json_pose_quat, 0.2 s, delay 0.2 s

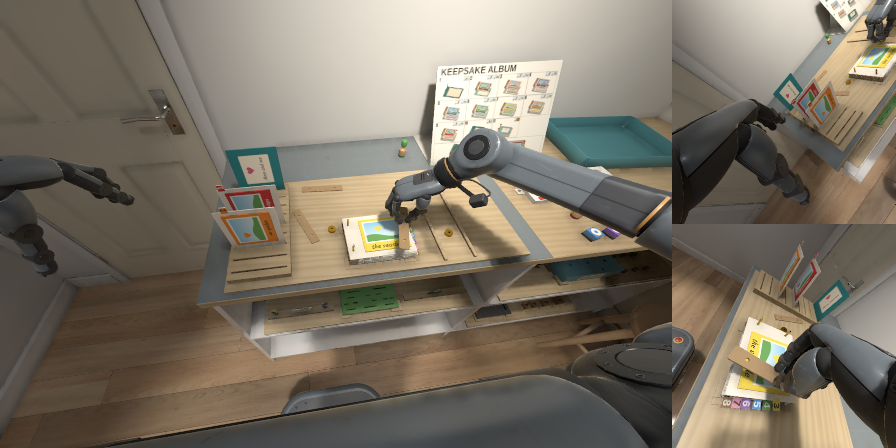R 489 -228 100, -1 1 -100, 33 94 0, 6, tips 16 35 124, 24 54 125, 6 60 125, -13 42 56. L 374 294 307, 0 1 -100, -94 34 0, 96, tips 17 13 122, 29 -106 123, 6 -107 125, -18 -107 121. Base. Head -8 52. Camera 126 -11 573, 61 -8 -79, -14 -99 0
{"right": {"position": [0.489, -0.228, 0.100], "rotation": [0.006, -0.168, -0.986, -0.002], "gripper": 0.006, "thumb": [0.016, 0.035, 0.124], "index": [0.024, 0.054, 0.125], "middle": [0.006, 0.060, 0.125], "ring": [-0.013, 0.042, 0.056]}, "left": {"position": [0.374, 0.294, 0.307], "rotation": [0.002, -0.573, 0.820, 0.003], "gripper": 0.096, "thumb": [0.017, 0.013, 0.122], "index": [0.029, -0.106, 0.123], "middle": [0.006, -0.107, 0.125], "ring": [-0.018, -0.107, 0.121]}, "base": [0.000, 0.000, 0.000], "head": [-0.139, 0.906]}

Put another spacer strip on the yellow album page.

{"right": {"position": [0.502, -0.153, 0.094], "rotation": [0.002, -0.026, -1.000, 0.000], "gripper": 0.000, "thumb": [0.018, 0.046, 0.120], "index": [0.024, 0.048, 0.122], "middle": [0.006, 0.056, 0.123]}, "left": {"position": [0.372, 0.294, 0.307], "rotation": [0.002, -0.573, 0.820, 0.002]}}
